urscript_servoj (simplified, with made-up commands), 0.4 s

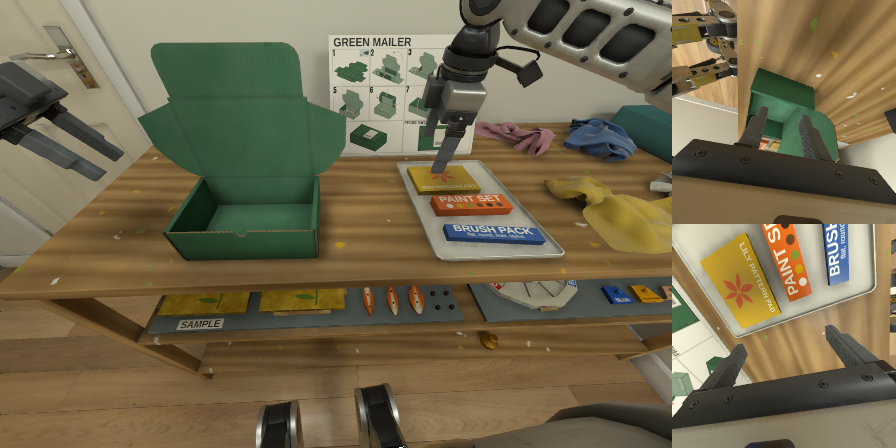R joints 103 49 -86 91 95 -100 -32, 493 -258 937, 10 -1 -99, -96 26 -10, 110. L joints 98 62 -77 84 119 -96 -59, 463 286 970, 2 -50 -87, 100 3 1, 44. Torso joints 270. Base. Head -8 46. Camera 119 -12 1144, 69 -10 -72, -15 -99 0
right: servoj([1.8053, 0.8511, -1.5068, 1.5873, 1.6511, -1.7397, -0.5635])
right: rq_move(0)
left: servoj([1.7166, 1.0869, -1.3498, 1.4731, 2.0798, -1.6739, -1.0354])
left: rq_move(153)
set_torso([0.270])
set_base([0.000, 0.000, 0.0000])
set_head([-0.1480, 0.8039])

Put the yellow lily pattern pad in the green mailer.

right: servoj([1.7025, 0.9094, -1.5477, 1.3719, 1.5404, -1.5772, -1.0131])
left: servoj([1.5001, 1.1908, -1.2388, 1.2977, 2.4827, -1.4911, -1.2431])
set_base([0.000, 0.000, 0.0001])
